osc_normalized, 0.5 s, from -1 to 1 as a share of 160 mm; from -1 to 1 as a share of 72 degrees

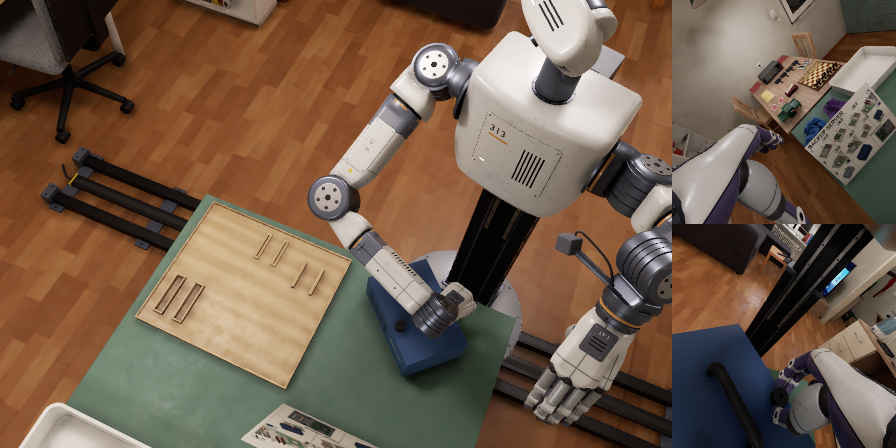R 308 37 115, -5 0 -100, -100 7 5, 20, tips 13 29 125, 24 65 125, 6 63 125, -10 40 66, -21 39 60. L 522 261 602, 0 0 -100, -100 0 0, 96, tips 15 12 123, 21 -106 124, 4 -106 125, -13 -107 122, -28 -104 102. Base. Camera 954 171 1487, -42 -30 -86, -62 79 3

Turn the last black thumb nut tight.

[-0.002, -0.005, -0.003, 0.002, -0.002, -0.826, 0.96, 0.012, 0.072, -0.023, -0.004, -0.038, -0.011, -0.007, -0.041, -0.019, 0.000, 0.000, -0.025, 0.008, 0.002, -0.028, 0.000, 0.000, 0.000, 0.000, 0.000, 0.000, -1.00, 0.000, 0.000, 0.000, 0.000, 0.000, 0.000, 0.000, 0.000, 0.000, 0.000, 0.000, 0.000, 0.000, 0.000, 0.000, 0.000, 0.000, 0.000]
